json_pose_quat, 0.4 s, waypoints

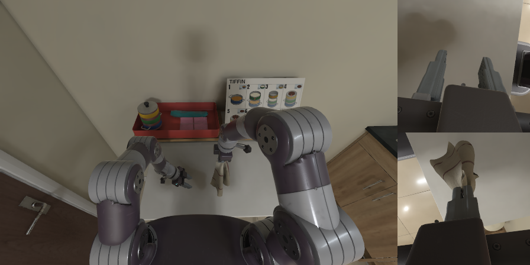R 398 -108 397, 10 3 -99, 99 0 10, 2. L 389 56 156, -1 -57 -82, -100 -1 1, 45. Base. Head 0 48. Camera 21 0 1010, 67 0 -74, 0 -100 0
{"right": {"position": [0.398, -0.108, 0.397], "rotation": [0.028, 0.707, 0.705, 0.046], "gripper": 0.002}, "left": {"position": [0.389, 0.056, 0.156], "rotation": [0.216, 0.678, -0.671, 0.209], "gripper": 0.045}, "base": [0.000, 0.000, 0.000], "head": [-0.001, 0.838]}

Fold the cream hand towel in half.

{"right": {"rotation": [0.028, 0.707, 0.705, 0.045], "gripper": 0.000}}
